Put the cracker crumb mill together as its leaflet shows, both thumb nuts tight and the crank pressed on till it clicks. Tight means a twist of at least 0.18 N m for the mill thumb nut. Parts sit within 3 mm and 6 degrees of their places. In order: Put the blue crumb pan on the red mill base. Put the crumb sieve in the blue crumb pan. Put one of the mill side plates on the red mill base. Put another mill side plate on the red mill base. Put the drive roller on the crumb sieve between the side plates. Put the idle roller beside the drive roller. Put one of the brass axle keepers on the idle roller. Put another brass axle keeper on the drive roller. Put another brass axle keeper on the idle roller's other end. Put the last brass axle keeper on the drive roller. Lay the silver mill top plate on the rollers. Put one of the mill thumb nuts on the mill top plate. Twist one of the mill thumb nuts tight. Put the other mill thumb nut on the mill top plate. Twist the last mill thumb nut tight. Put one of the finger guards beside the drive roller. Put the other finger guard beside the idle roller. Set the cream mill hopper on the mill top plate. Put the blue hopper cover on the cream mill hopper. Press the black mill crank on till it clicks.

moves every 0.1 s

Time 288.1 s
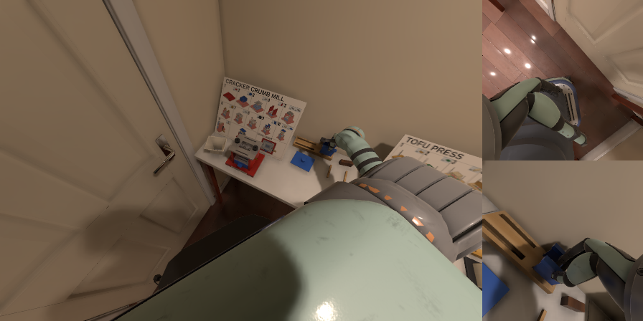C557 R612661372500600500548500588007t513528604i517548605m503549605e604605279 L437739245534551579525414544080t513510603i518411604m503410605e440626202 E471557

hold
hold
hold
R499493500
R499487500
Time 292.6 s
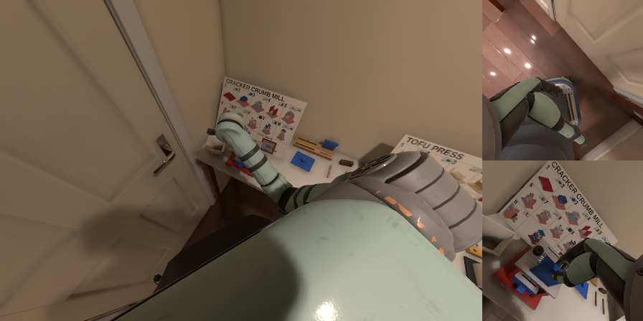C557 R503631355501600501547499588007t513528604i517548605m503549605e541622290 L437739245534551579525414544080t513510603i518411604m503410605e441626201 E471557

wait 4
R502499500
hold
hold
R501499499
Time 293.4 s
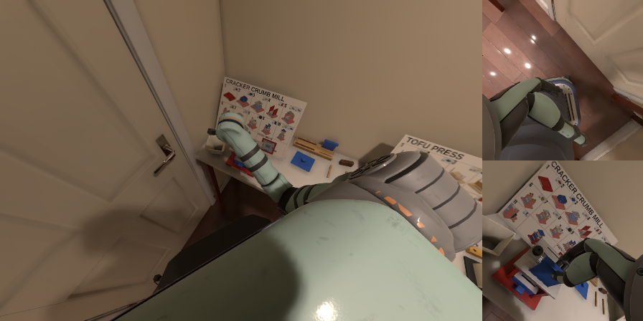C557 R503631355501600501547499588007t513528604i517548605m503549605e541622290 L437739245534551579525414544080t513510603i518411604m503410605e441626201 E471557

hold
R501500500
R501504500e507501503
R501509499
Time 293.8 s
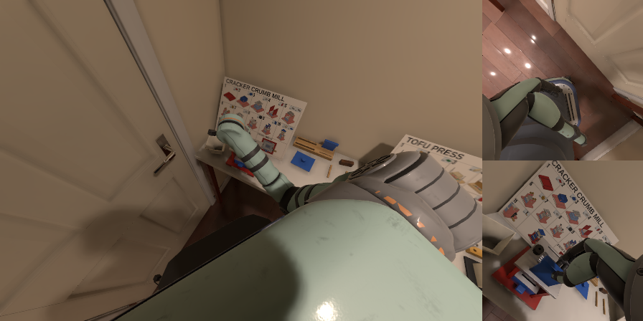C557 R503632355501600501547499588007t513528604i517548605m503549605e542622291 L437738245534551579525414544080t513510603i518411604m503410605e441626201 E471557

R500512500
R500514500
R500515499
R501515500501500501500
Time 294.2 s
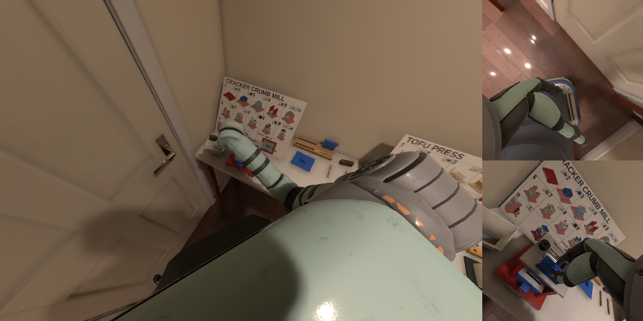C557 R503639355501600501547498588007t513528604i517548605m503549605e546623291 L437738245534551579525414544080t513510603i518411604m503410605e441626201 E471557

R501515500
R501513499
R501509500
R501505500t501510497i500493498m500497499
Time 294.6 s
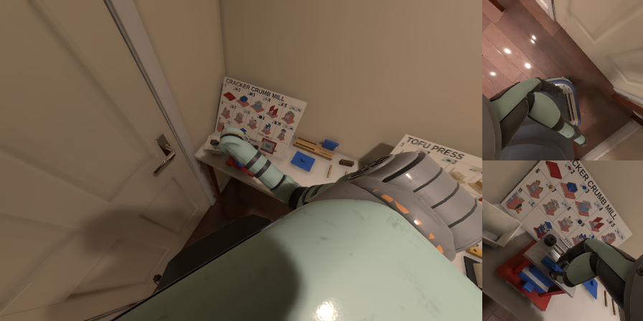C557 R503645355500600502547498588007t513528604i517548605m503549605e550623291 L437738245534551579525414544080t513510603i518411604m503410605e441626201 E471557

Rt500503499i500498499m500499499
R501499500t500499500i500501500m500501500
Rt500499500i500501500m500502500
Rt500498500i500502500m500502500
Rt500498500i500503500m500503500
Rt500496500i500504500m500504500
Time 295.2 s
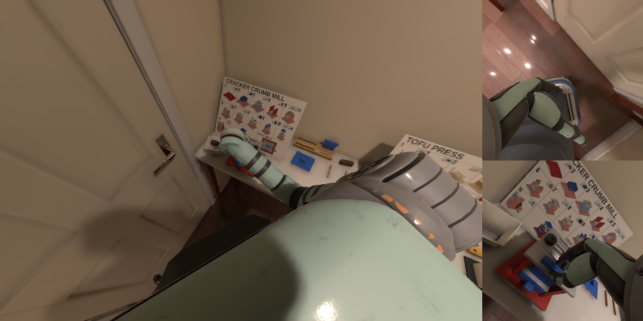C557 R503645355500600502547498588013t513525604i517550605m503551605e550623291 L437738245534551579525414544080t513510603i518411604m503410605e441626201 E471557

hold
Rt500499500i500504500m500503500
hold
hold
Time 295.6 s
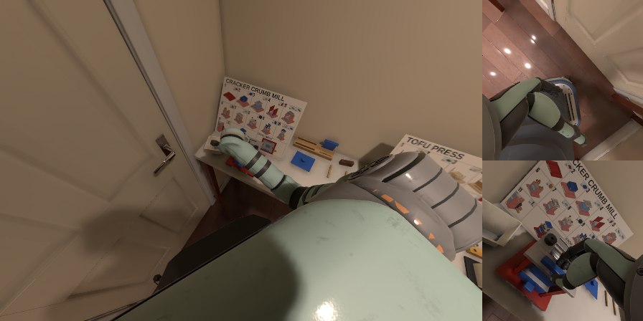C557 R503645355500600502547498588019t513523604i517555605m503555605e550623291 L437738245534551579525414544080t513510603i518411604m503410605e441626201 E471557

hold
R500493500e499499502
R501487500t500497500i500503500m500503500e497499502
R504482500499497499500t500491500i500508500m500509500e498499501
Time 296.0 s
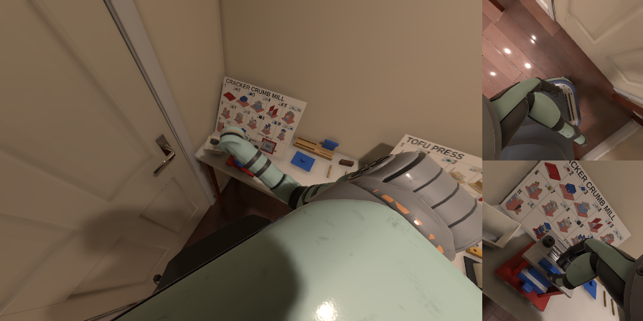C557 R503642355500600502547498588020t513523604i518556605m503556605e549623291 L437738245534551579525414544080t513510603i518411604m503410605e441626201 E471557

R509480500499494499500t500486500i500514500m500514500e503500501
R518484499499489498500t500483500i500517500m500517500e519499503
R527490499499485496500t500482500i500518500m500518500e535498504
R532494499499483496500t500482500i500516500m500517500e544494504
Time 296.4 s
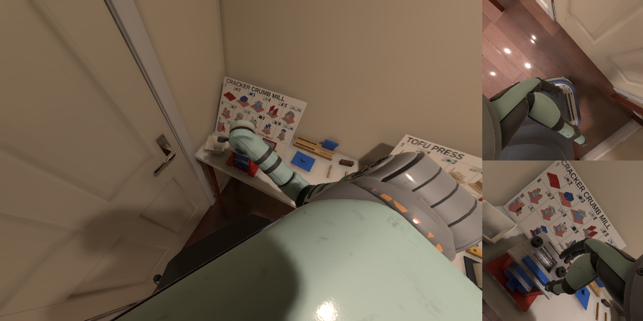C557 R511636355504600501532498595056t513506605i518574606m503574605e558622292 L437738245534551579525414544080t513510603i518411604m503410605e441626201 E471557

R534497498498482496500i500511499e550490503
R535499496498482496500e554486501
R535499495499483496500e556481499
R536499495500483496500i500501500
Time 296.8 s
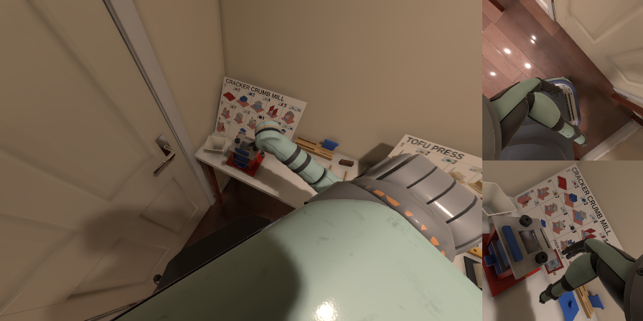C557 R526636354510600501505498600079t513493604i518585605m503585605e581616293 L437738245534551579525414544080t513510603i518411604m503410605e440626201 E471557

R536499494500482496500
R537499493500482496500
R537499493500483495500
R534500494500484496500
